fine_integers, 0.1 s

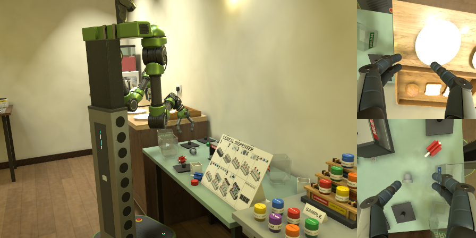R 406 -131 927, -9 -27 -96, -90 43 -3, 63, tips 0 -41 146, 12 40 147, -12 40 147. L 504 367 1091, 0 0 -100, 32 95 0, 59, tips 0 38 145, 12 -38 146, -12 -38 147. Base. Camera -1152 -1649 1494, 68 70 -22, 71 -71 -4
40614,-13139,92659,15403,-24654,2634,6350,0,-4084,14552,1151,3974,14657,-1152,3977,14670,50444,36713,109093,5132,30980,76,5937,0,3834,14494,1151,-3826,14644,-1151,-3801,14666,0,0,0

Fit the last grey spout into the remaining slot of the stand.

43975,-14012,87439,14663,-24164,3310,6353,0,-4111,14553,1152,4009,14660,-1152,4004,14670,50469,36702,109080,5132,30980,83,5950,0,3858,14497,1151,-3833,14638,-1152,-3789,14622,0,3,2
